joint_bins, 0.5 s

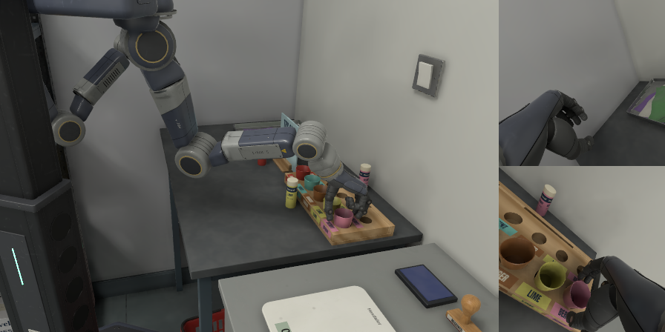R joints 52 23 44 88 5 -74 -40, 171 -663 920, -5 -3 -100, 51 -86 0, 58, tips 15 10 124, 23 83 125, 6 83 126, -10 40 64, -21 39 59. L joints -37 30 5 98 -23 -68 31, 567 -43 1111, 41 -21 -89, -91 -3 -41, 28, tips 15 -25 125, 21 -68 126, 4 -68 125, -12 -69 121, -27 -71 109. Torso joints 695. Base. Camera -696 -636 1451, 87 22 -44, 26 -97 3

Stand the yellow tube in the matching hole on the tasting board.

130 137 125 140 122 109 130 154 128 128 128 128 128 128 128 128 128 128 128 129 128 128 128 128 128 128 128 128 128 128 75 128 128 128 128 128 128 128 128 128 128 128 128 128 128 128 128 128 128 128
